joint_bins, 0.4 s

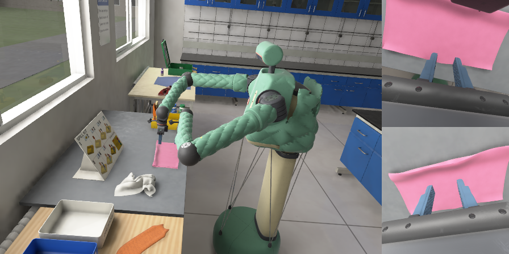R joints 85 28 -102 104 78 -77 -106, 728 2 108, 5 0 -100, 6 -100 0, 45. L joints 68 31 -88 122 52 -93 93, 618 -5 109, 28 1 -96, 5 -100 0, 32. Torso joints 760. Base. Camera 544 1640 978, -1 -91 -42, -100 -2 8

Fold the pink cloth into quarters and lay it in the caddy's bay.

116 125 122 117 117 139 125 163 118 127 118 116 113 142 126 167 128 128 128 128
